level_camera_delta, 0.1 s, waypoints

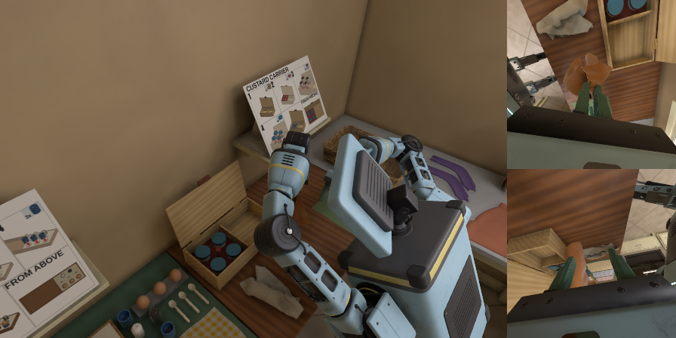R 300 919 872, -38 82 -42, 74 0 -67, 61. L 136 784 801, 0 100 1, -37 -1 93, 9. Base. Camera 1141, 0 65 76, 100 0 0

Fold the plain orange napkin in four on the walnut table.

R481485481490500509500 L494500504500478500495 B500501500
